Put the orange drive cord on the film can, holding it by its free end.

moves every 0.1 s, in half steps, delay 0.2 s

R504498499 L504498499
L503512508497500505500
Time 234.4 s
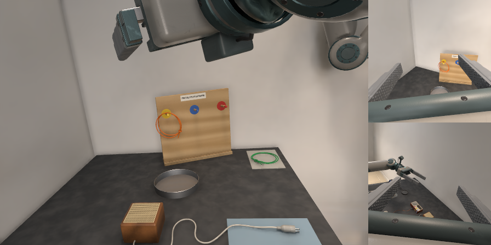C516 R570439413424517437435489576128e627511450 L493493346464512592592487538128e588508241

L505538519494500511500
L504568538489498518500
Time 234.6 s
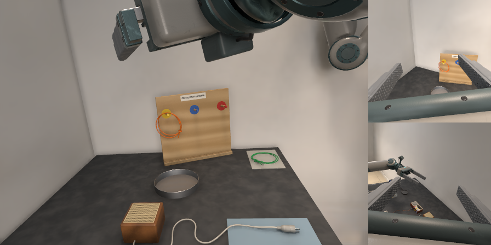C516 R570439413424517437435489576128e627511450 L493493346464512592592487538128e588508241

L503592556485498521500
L502602575483496521500
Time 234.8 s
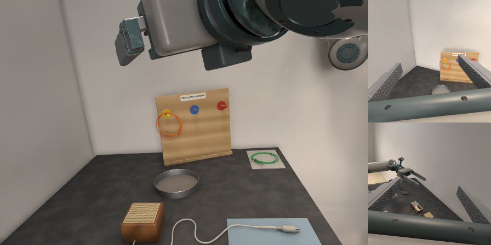C516 R570439413424517438435489576128e627511450 L494497347463513592592491538128e588509241

L504606586483498521460
L503602595483498517460
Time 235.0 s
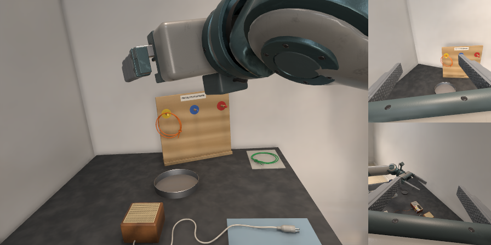C516 R570439413424517438435489576128e627511450 L493505352462515591592498539128e589512244

L502596599482496515460
L503588605482496511472e464546565
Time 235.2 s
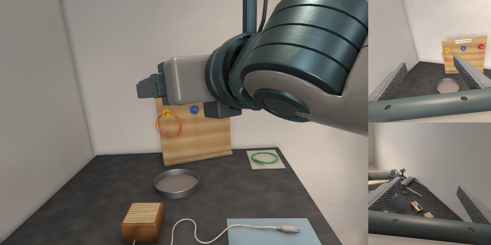C516 R570439413424517438436489576128e627511450 L493514360460517590592506540092e588515247

L504582611481496509500
L503578615483494507500
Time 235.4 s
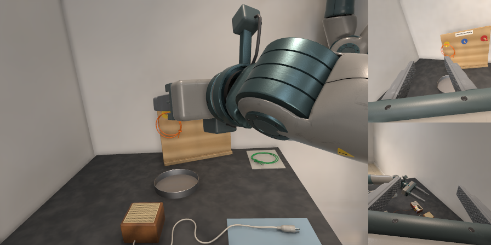C516 R570439413424517438436489576128e627511450 L493523368458519589591511540060e585518251

L501574619483494505500
L502568621484492501500
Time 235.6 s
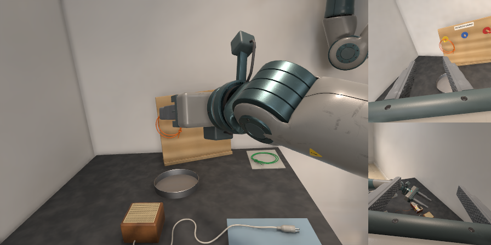C516 R570439413424517438435489576128e627511450 L493530378457523587590516540060e583523257

L502562623484490499500
L504560625483488495500
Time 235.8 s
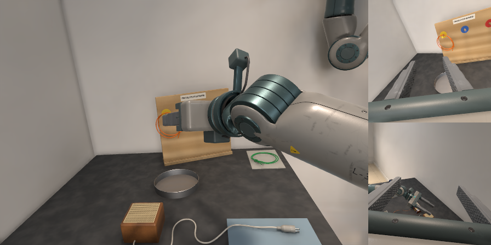C516 R570439413424517438436489576128e627511450 L493536388455526585589519541060e582531267

L506556625483486493500
L509554626484482490500
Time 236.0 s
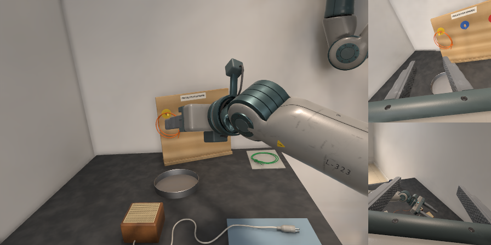C516 R570439413424517438436489576128e627511450 L493542398453530583588520543060e583538280

L511552626484480488500
L515552625486474486500e555528698
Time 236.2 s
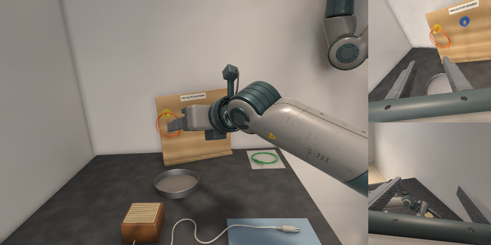C516 R570439413424517438436489576128e626511450 L493548411449536578586520546060e587546302

L518550623487470484500
L520544610489468484500e579498700
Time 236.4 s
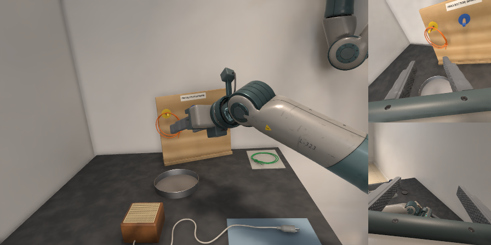C516 R570439413424517438435489576128e626511450 L493552419447540575585520550060e589548310

L521536588491470485500e585486687
L518524558494478489500e572480640
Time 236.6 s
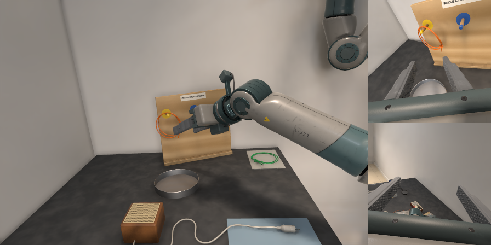C516 R570439413424517438435489576128e626511450 L494556429443545569581517556060e594550326

L513512528497486492500e544484584
L507504507
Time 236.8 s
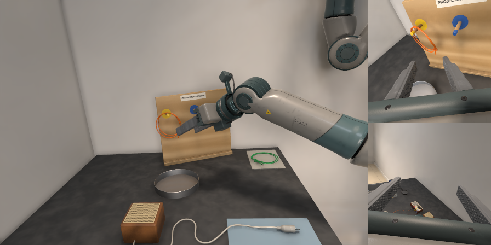C516 R570439414424517438435489576128e626511450 L496559437439549563577515562060e601549342

hold
hold
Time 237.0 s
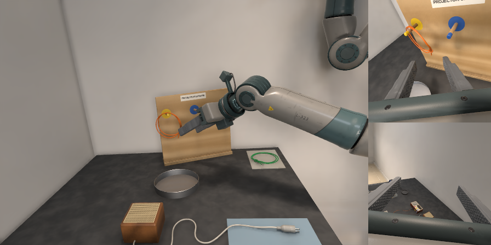C516 R570439414424517437435489576128e626511450 L497560439438551560575514565060e606548351

hold
hold
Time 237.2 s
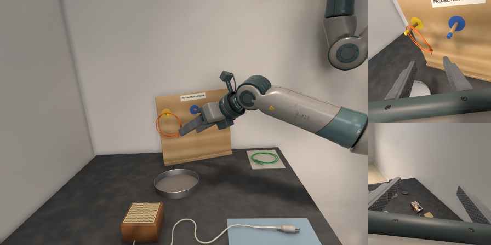C516 R570439413424517437435489576128e626511450 L497560439438551559574514566060e607547352

L502498500
L502496500
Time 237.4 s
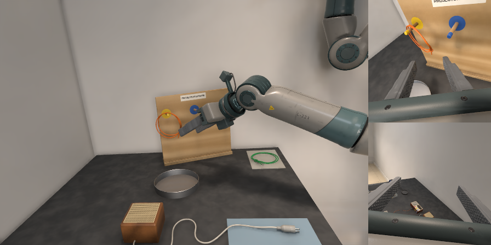C516 R570439413424517437435489576128e626511450 L497560439438551559574514566060e607547352

L504496499
hold
hold
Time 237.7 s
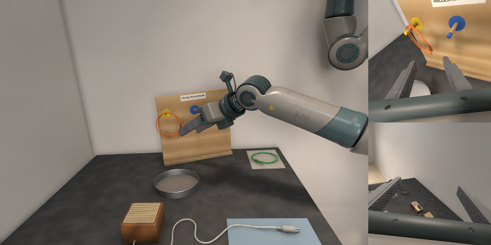C516 R570439414424517437435489576128e627511450 L497560439438551559574514566060e607547353

hold
L500498500500500500460
L493508507498500500460
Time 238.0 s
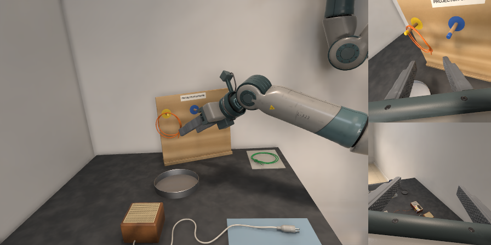C516 R570439413424517437435489576128e627511450 L497560439438551559574514566060e607547353

L485520519498502500460
L471536535498502502488
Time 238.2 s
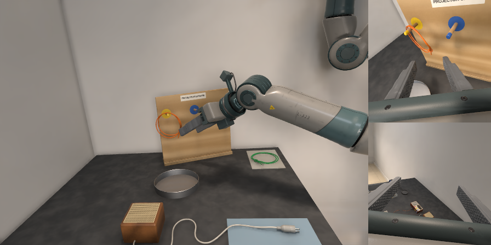C516 R570439413424517437435489576128e627511450 L497560439438551559574514566058e607547353

L461544547
L461542545500502500500
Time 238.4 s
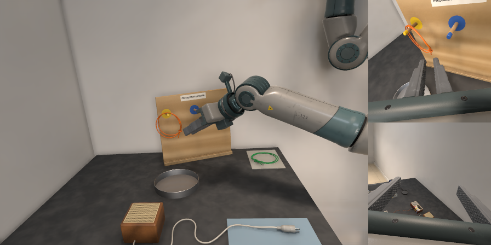C516 R570439413424517437435489576128e627511450 L496562440438551559574515565018e606547353

L470532537
L478522526
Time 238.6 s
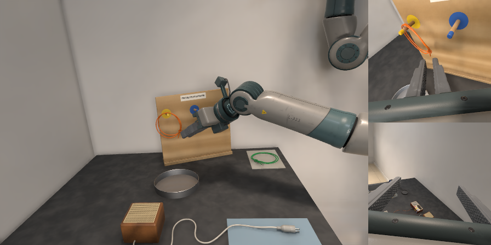C516 R570439413424517438436489576128e627511450 L493565444438551559575515565015e603546356

L485514519
L490510512
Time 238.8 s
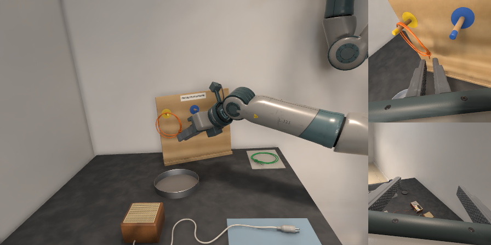C516 R570439414424517438436489576128e626511450 L489569448438552560575515564015e600545358

L491504508
L495502505
